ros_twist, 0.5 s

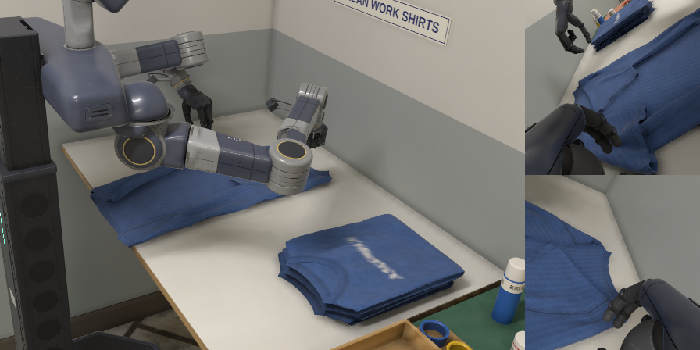R 600 -94 924, -3 -3 -100, 69 73 -4, 31, tips 15 24 124, 24 70 125, 6 70 125, -10 40 66, -22 40 59. L 476 287 870, 5 -14 -99, -34 93 -15, 31, tips 15 -24 125, 23 -70 125, 6 -70 126, -10 -40 66, -21 -39 60. Base. Camera -379 -1302 1692, 51 72 -47, 84 -54 7

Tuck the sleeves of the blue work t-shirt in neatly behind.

right_twist: {linear: {x: -0.088, y: -0.073, z: 0.039}, angular: {x: 0.14, y: -0.13, z: -0.04}}
right_gripper: {position: 0.031}
right_thumb: {thumb_x: 0.000, thumb_y: 0.000, thumb_z: 0.000}
right_index: {index_x: 0.000, index_y: 0.000, index_z: 0.000}
right_middle: {middle_x: 0.000, middle_y: 0.000, middle_z: 0.000}
right_ring: {ring_x: 0.000, ring_y: 0.000, ring_z: 0.000}
right_little: {little_x: 0.000, little_y: 0.000, little_z: 0.000}
left_twist: {linear: {x: -0.029, y: 0.027, z: -0.049}, angular: {x: -0.14, y: -0.05, z: 0.00}}
left_gripper: {position: 0.030}
left_thumb: {thumb_x: 0.000, thumb_y: 0.000, thumb_z: 0.000}
left_index: {index_x: 0.000, index_y: 0.000, index_z: 0.000}
left_middle: {middle_x: 0.000, middle_y: 0.000, middle_z: 0.000}
left_ring: {ring_x: 0.000, ring_y: 0.000, ring_z: 0.000}
left_little: {little_x: 0.000, little_y: 0.000, little_z: 0.000}
cmd_vel: {linear: {x: 0.000, y: 0.000}, angular: {z: 0.000}}
